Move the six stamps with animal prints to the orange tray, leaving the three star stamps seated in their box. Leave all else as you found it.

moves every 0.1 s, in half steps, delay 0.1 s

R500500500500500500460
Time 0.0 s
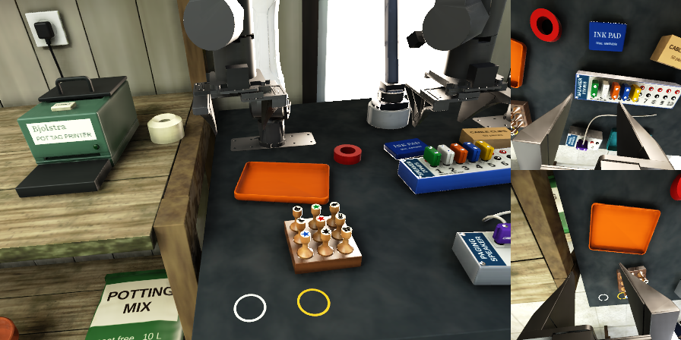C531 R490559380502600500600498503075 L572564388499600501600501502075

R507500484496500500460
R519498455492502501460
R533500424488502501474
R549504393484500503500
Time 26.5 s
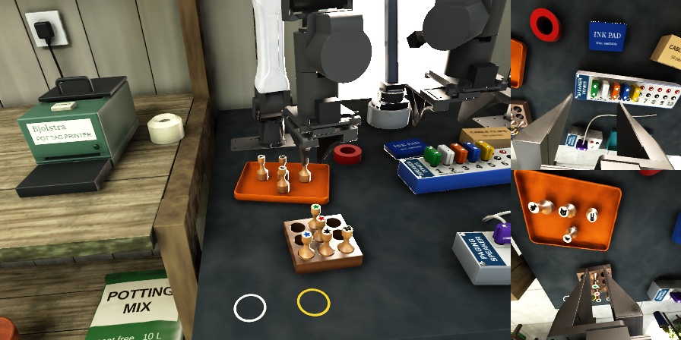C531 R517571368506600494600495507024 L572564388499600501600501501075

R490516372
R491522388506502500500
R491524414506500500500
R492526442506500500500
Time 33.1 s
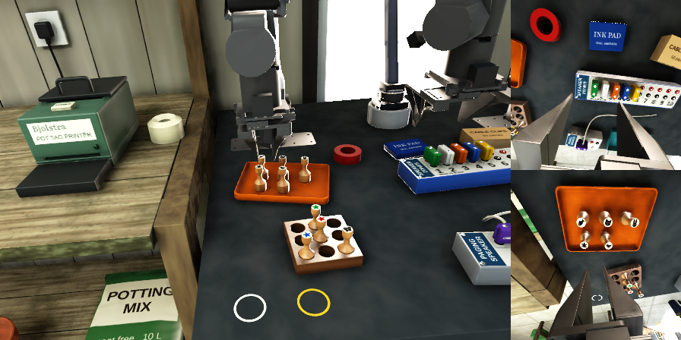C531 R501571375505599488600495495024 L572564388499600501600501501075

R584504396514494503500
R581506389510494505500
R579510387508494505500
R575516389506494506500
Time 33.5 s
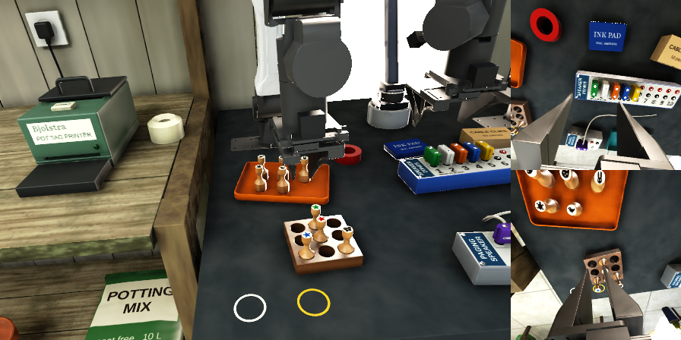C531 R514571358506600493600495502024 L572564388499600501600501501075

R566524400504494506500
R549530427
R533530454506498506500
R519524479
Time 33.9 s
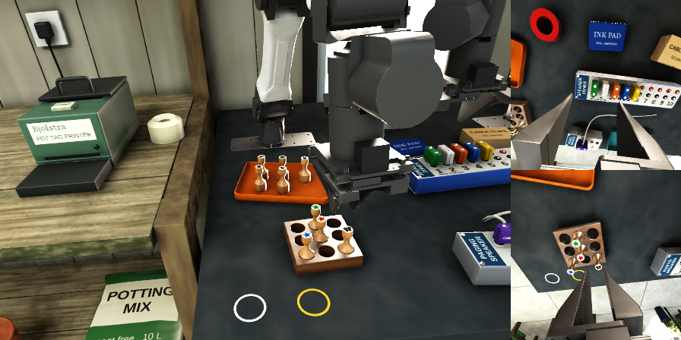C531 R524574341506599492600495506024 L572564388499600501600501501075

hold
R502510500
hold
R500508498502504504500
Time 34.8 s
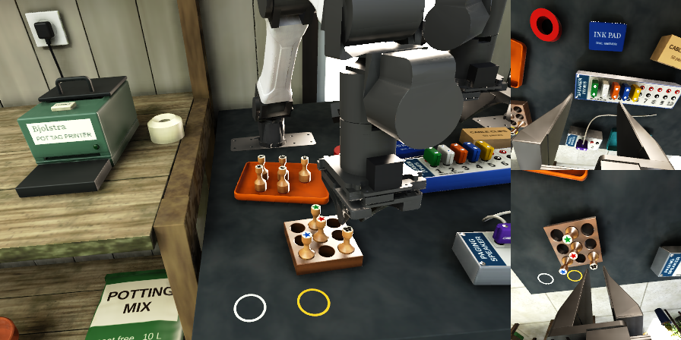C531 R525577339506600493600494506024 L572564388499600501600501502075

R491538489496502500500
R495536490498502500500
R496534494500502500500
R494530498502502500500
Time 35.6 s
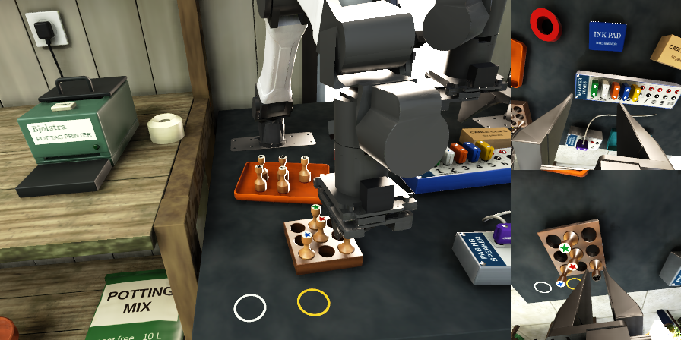C531 R524583339506600493600494505024 L572564388499600501600501501075

hold
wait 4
R494488500500502500500
R494454500496502498500
R494426500
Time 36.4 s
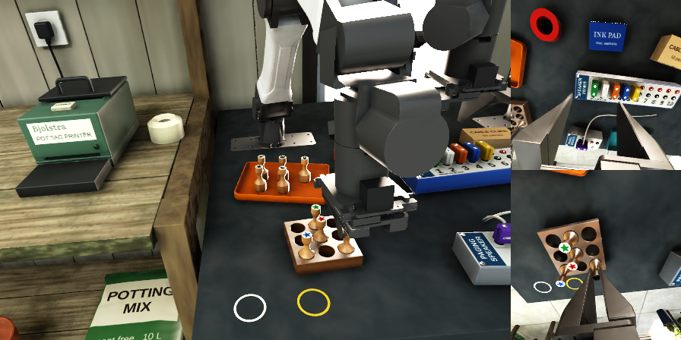C531 R524583339506600493600494505013 L572564388499600501600501501075

R492402503
R491386509
R488390527494500498500
R481418555492500499500
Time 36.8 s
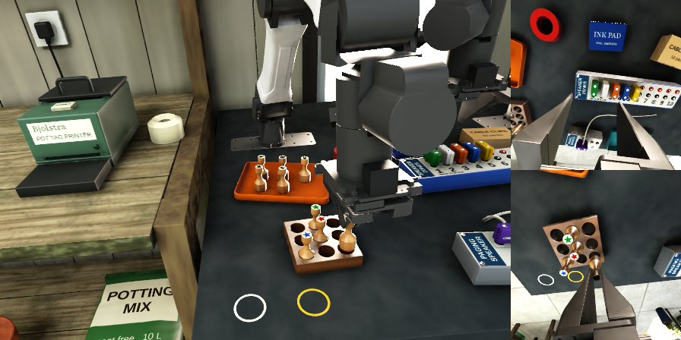C531 R524576338506599491600494505013 L572564388499600501600501501075

R477448580490498499500
R471478610
R466504626
R466524626
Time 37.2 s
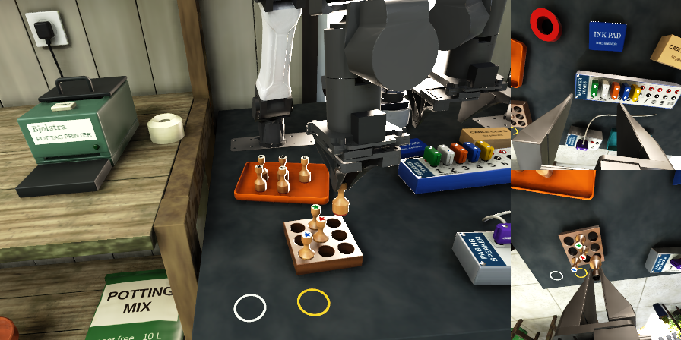C531 R522567349507599490600494506013 L572564388499600501600501501075

R467532618
R474542600
R479550580488498499500
R483560551
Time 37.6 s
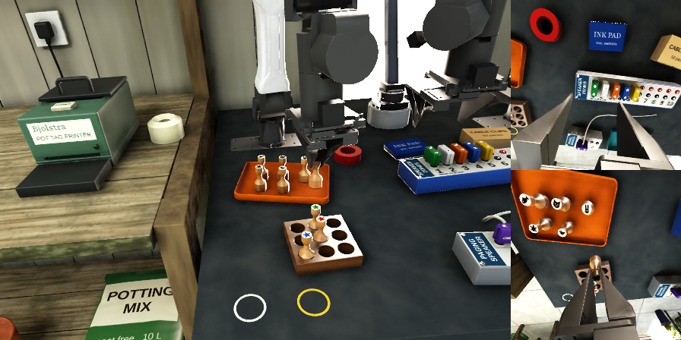C531 R518572370506600492600494505013 L572564388499600501600501501075

R488562529492498499500
R491550513494498500500
R492534505
R496518498492500499500
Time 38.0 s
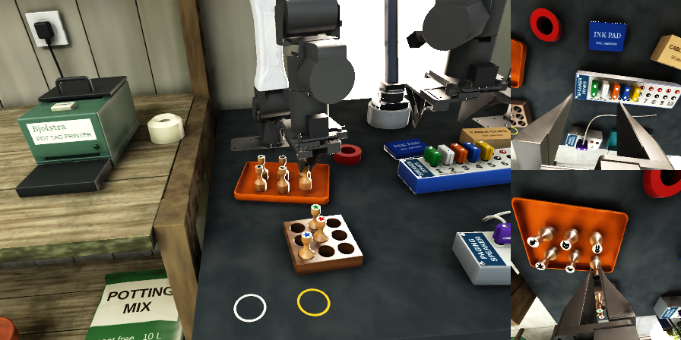C531 R516581380506600494600495506013 L572564388499600501600501501075

hold
hold
hold
R496504494496498500519
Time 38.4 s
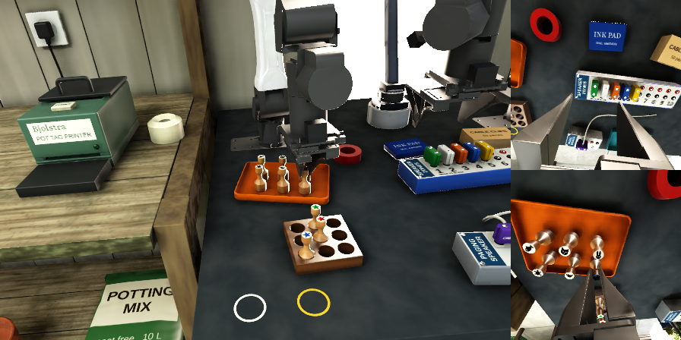C531 R516583381506600493600494506013 L572564388499600501600501501075

hold
hold
hold
hold
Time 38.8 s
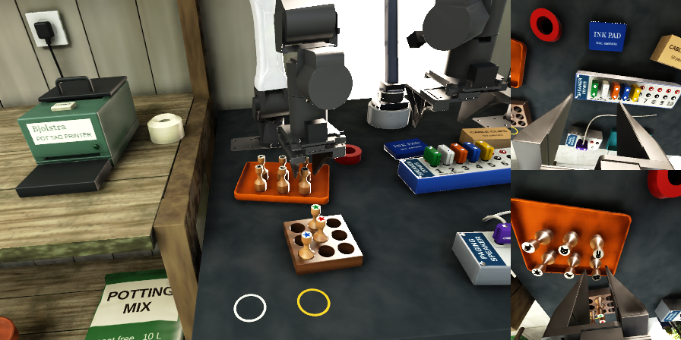C531 R516583381506600492600494506032 L572564388499600501600501501075

hold
R498472500496500500500
R500438500498500500500
R500402502
R500372498
R498376500494500498500
R497402514
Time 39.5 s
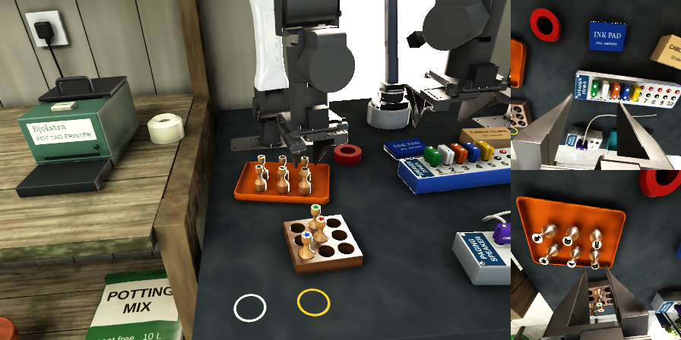C531 R516575379506599491600494506032 L572564388499600501600501501075

R496438526
hold
hold
hold
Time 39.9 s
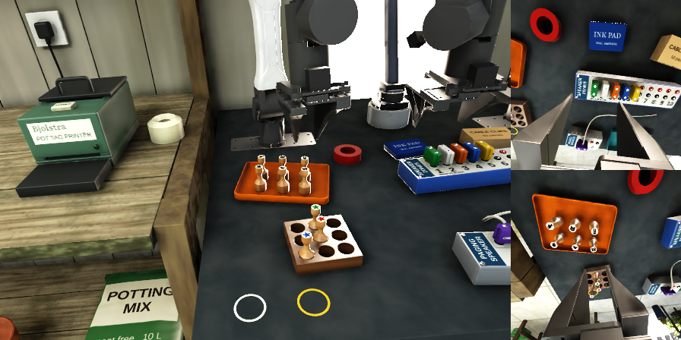C531 R516564379506599490600494506032 L572564388499600501600501501075

hold
hold
hold
hold
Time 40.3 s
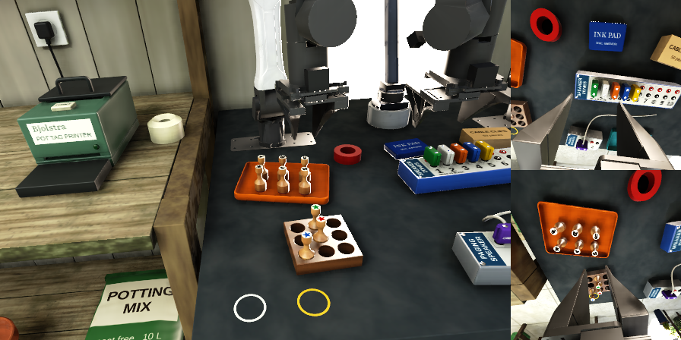C531 R516564381506600493600494506032 L572564388499600501600501501075

hold
hold
hold
hold
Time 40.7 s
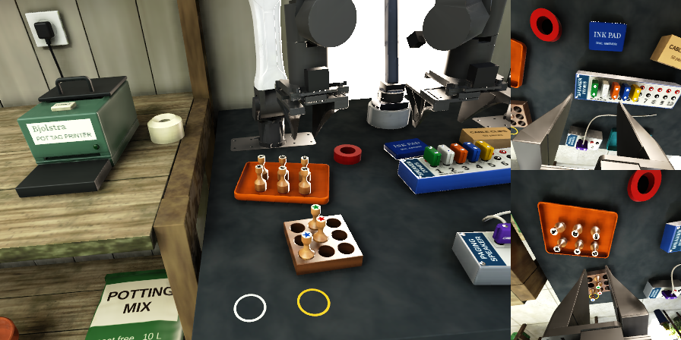C531 R516564381506600493600494506032 L572564388499600501600501501075

hold
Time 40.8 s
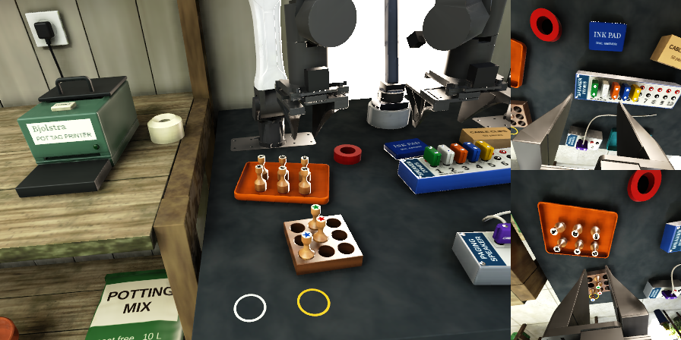C531 R516564381506600493600494506032 L572564388499600501600501501075

hold
hold
hold
hold
hold
hold
hold
hold
hold
hold
hold
hold
hold
hold
hold
hold
hold
hold
hold
hold
hold
R500484498
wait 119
done
